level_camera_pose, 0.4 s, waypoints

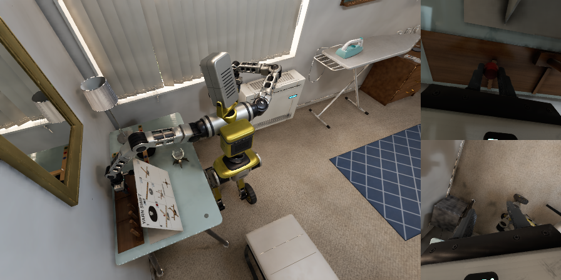R 123 996 1352, 0 100 0, 89 0 -45, 64. L -609 1130 579, 0 100 0, 28 0 -96, 29. Base. Camera 1947, -5 76 64, 100 7 0
R531749588500600500589500455064 L348783395500600500528500404029 B500500500

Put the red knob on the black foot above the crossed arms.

L336782434500600499560500420000
